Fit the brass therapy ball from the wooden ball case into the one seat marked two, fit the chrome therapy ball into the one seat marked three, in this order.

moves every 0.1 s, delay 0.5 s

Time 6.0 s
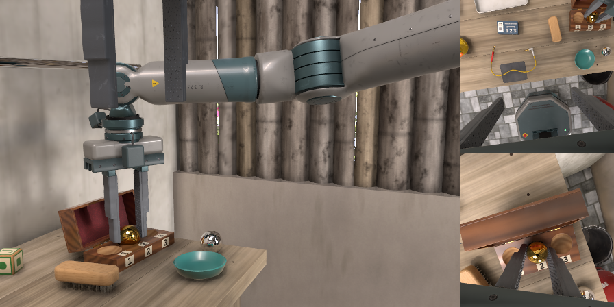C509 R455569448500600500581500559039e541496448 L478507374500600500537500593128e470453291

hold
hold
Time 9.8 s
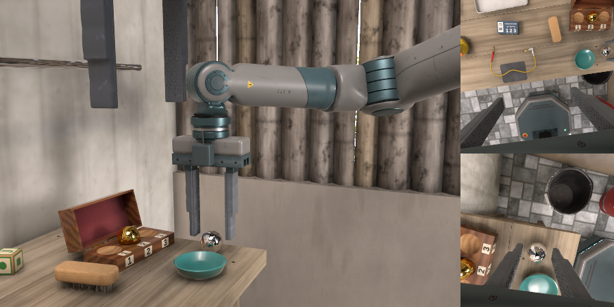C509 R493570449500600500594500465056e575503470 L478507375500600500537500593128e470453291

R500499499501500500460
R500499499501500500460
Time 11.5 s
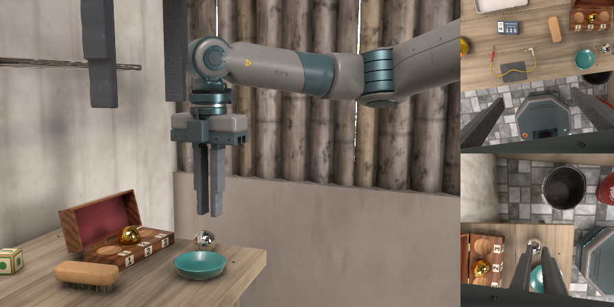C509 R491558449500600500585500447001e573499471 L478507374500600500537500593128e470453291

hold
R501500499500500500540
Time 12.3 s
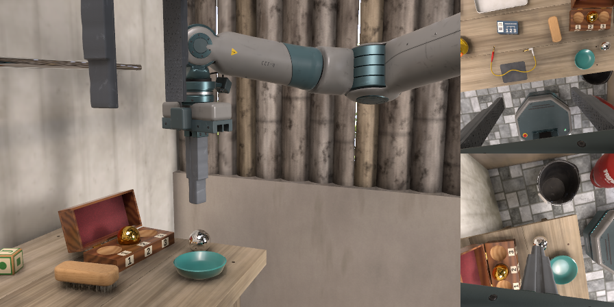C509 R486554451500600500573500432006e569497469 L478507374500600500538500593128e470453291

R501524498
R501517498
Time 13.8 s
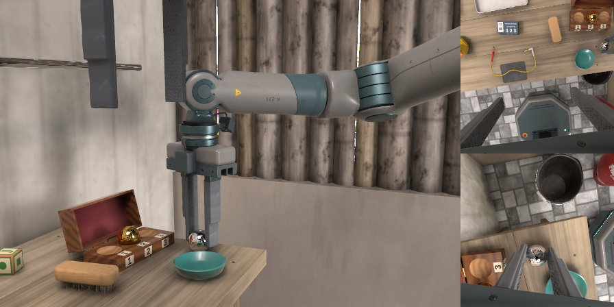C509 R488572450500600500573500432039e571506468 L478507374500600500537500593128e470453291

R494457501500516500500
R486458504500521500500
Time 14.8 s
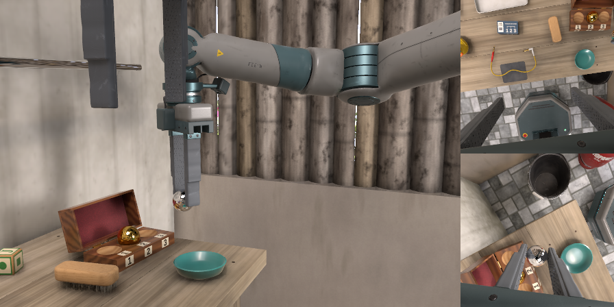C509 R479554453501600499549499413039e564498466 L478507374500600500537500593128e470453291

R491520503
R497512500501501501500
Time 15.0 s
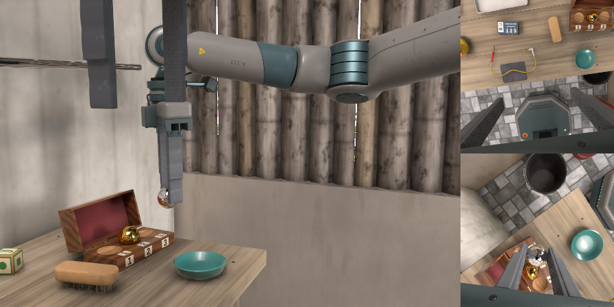C509 R471554456501600499533499405039e555496461 L478507374500600500537500593128e470453291

R500504500
hold
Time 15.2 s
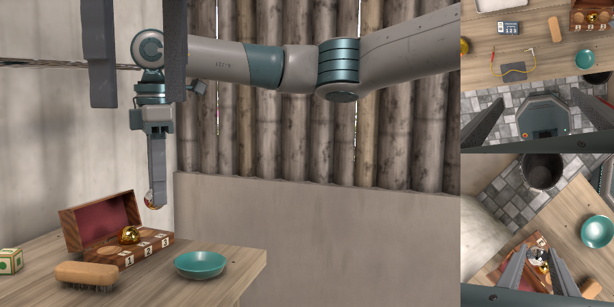C509 R466556458501600499524499403039e552496459 L478507374500600500537500593128e470453291

hold
hold
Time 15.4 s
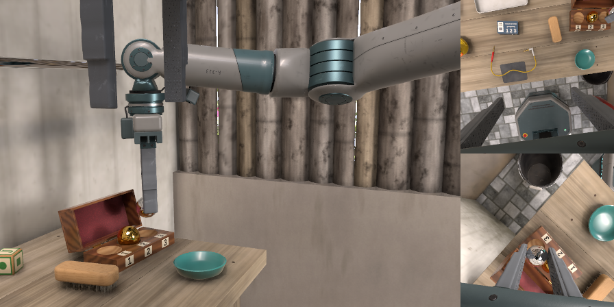C509 R463560459501600499520499402039e549496456 L478507374500600500537500593128e470453291

R501504499
R501510499
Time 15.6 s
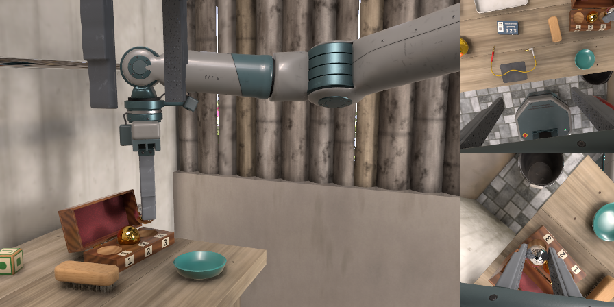C509 R463562459500600500520500402039e548498455 L478507375500600500537500593128e470453291

R501515499
R501515498
R501512498
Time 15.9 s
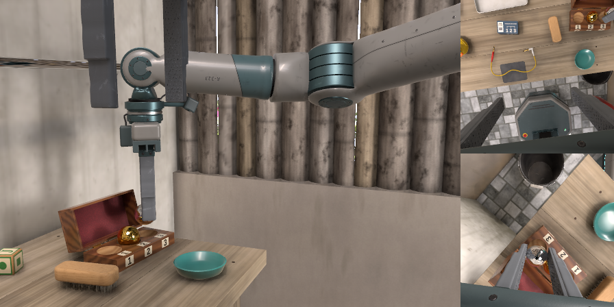C509 R463562459500600500519500402039e548498455 L478507374500600500537500593128e470453291

R501508498
hold
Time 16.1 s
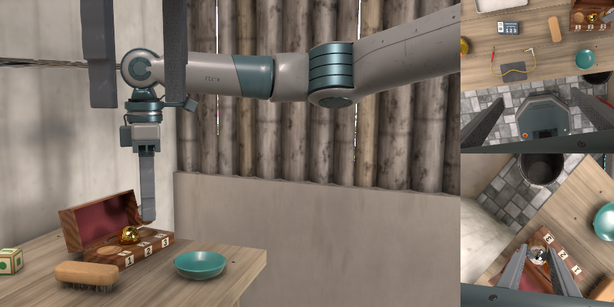C509 R463563459500600500519500402039e548498455 L478507374500600500537500593128e470453291

hold
hold
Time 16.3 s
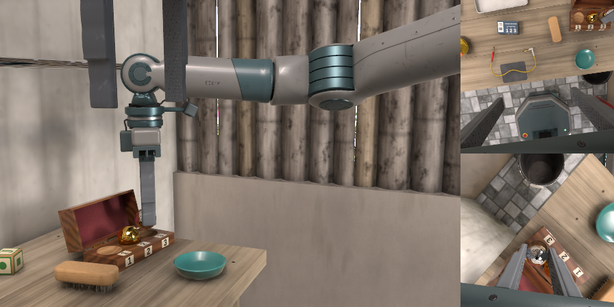C509 R463566459500600500519500402039e548500454 L478507374500600500537500593128e470453291

R501499499500501500510
R501499499500501500509
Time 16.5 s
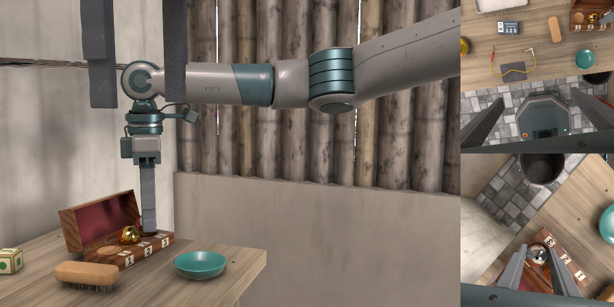C509 R463568459500600500520500402039e548500454 L478507375500600500537500593128e470453291

hold
hold
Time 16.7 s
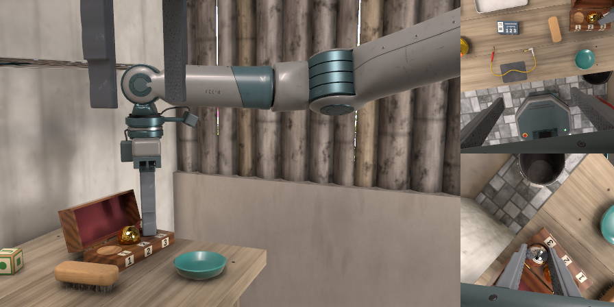C509 R463570459500600500520500402039e548501454 L478507374500600500537500593128e470453291

R501497499
R501488499
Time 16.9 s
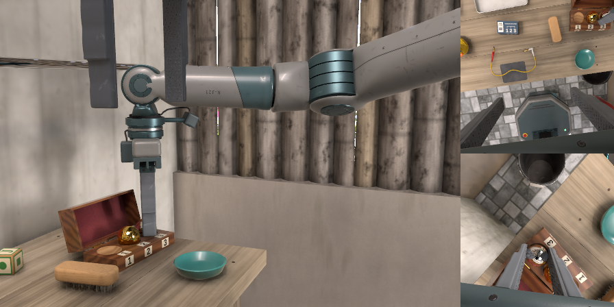C509 R463570459500600500519500402039e548501454 L478507374500600500537500593128e470453291

R502476498
R504461497
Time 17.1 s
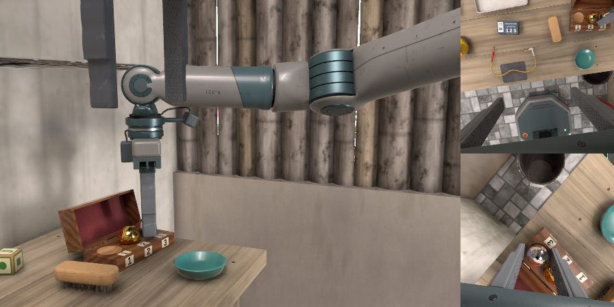C509 R463570459500600500519500402048e548501454 L478507374500600500537500593128e470453291

R508450495
R519447489
R530450483
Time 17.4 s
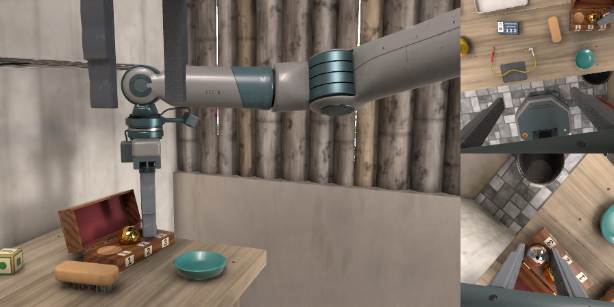C509 R463569459500600500519500402048e548501454 L478507374500600500537500593128e470453291

R538460478
R541470477e525491521
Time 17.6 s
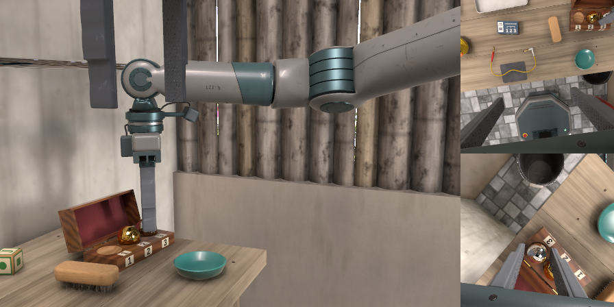C509 R463564459500600500519500402048e549499455 L478507374500600500537500593128e470453291

R537479479e521492517
R530486483e517493513
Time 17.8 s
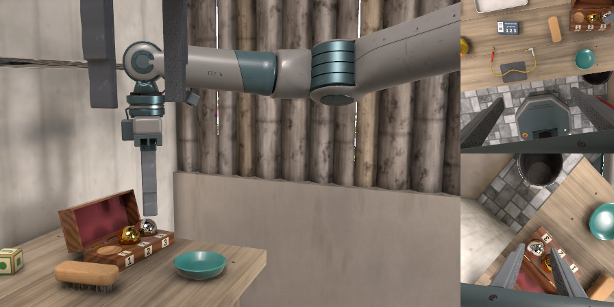C509 R465555458499600500519500402048e551495458 L478507374500600500537500593128e470453291

R519492489
R510496494
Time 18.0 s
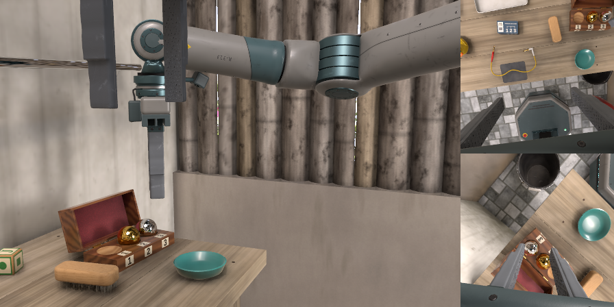C509 R469549455499600500519500402048e553494460 L478507374500600500537500593128e470453291

hold
R502498498500500499500
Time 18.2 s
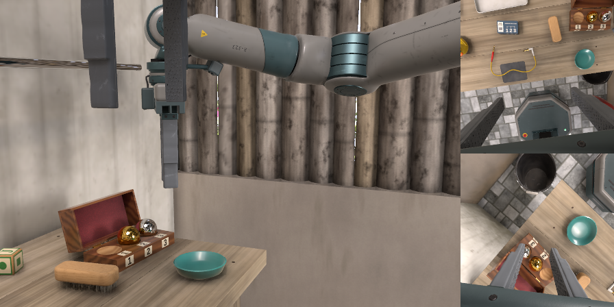C509 R477544451499600501519501402048e560492465 L478507374500600500537500593128e470453291

hold
hold
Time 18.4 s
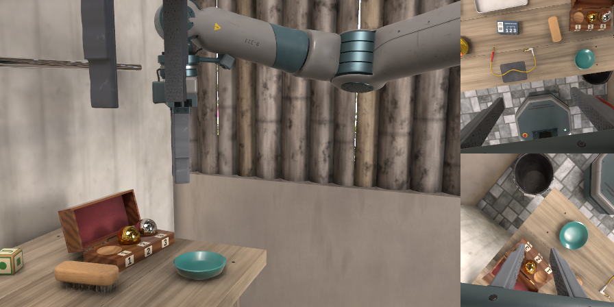C509 R480543449499600501519501402048e562492466 L478507374500600500537500593128e470453291

hold
hold
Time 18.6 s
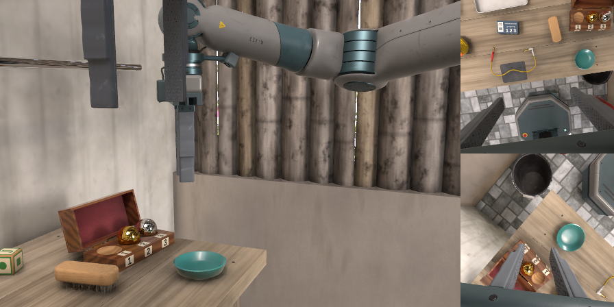C509 R481542449500600500519500402048e563491467 L478507374500600500537500593128e470453291

hold
hold
hold
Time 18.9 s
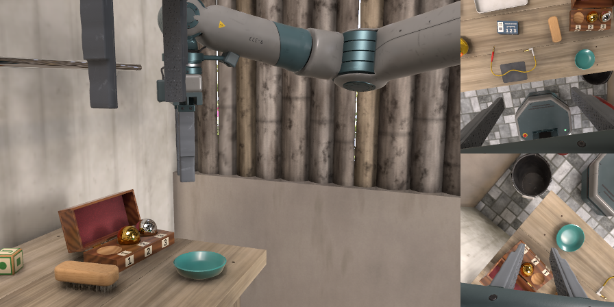C509 R481542449500600500519500402048e563491467 L478507374500600500537500593128e470453291

hold
hold
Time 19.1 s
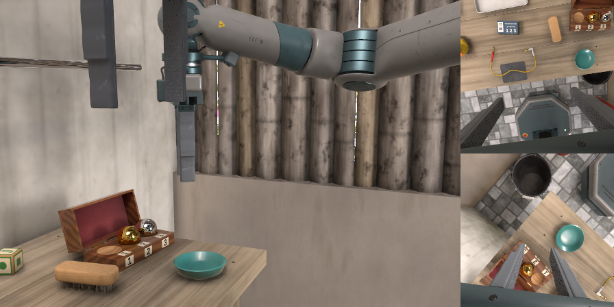C509 R481542449500600500519500402048e563491467 L478507374500600500537500593128e470453291

hold
hold
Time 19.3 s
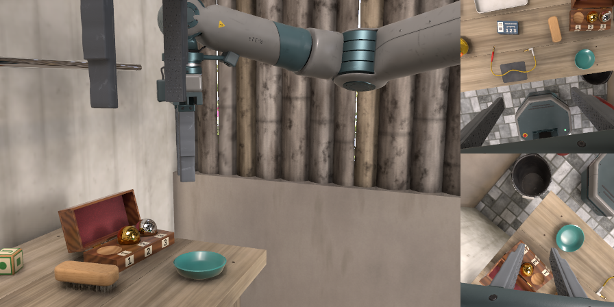C509 R481542449500600500519500402048e563491467 L478507374500600500537500593128e470453291

hold
hold
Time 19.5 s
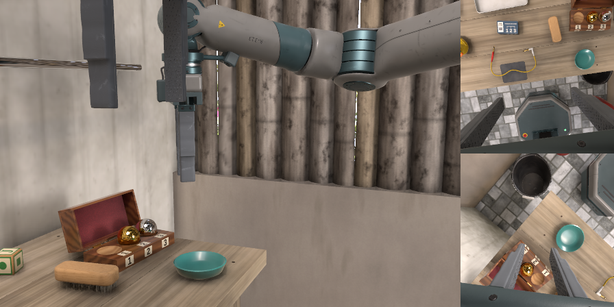C509 R481542449500600500519500402048e563491467 L478507374500600500537500593128e470453291

hold
hold
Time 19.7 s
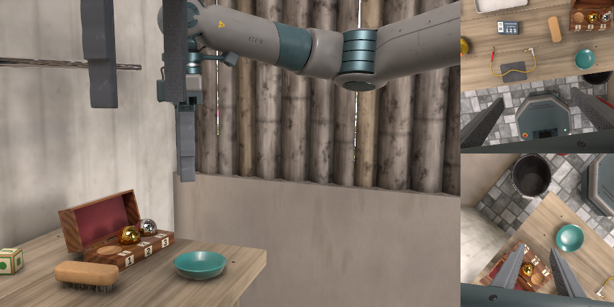C509 R481542449500600500519500402048e563491467 L478507374500600500537500593128e470453291

done
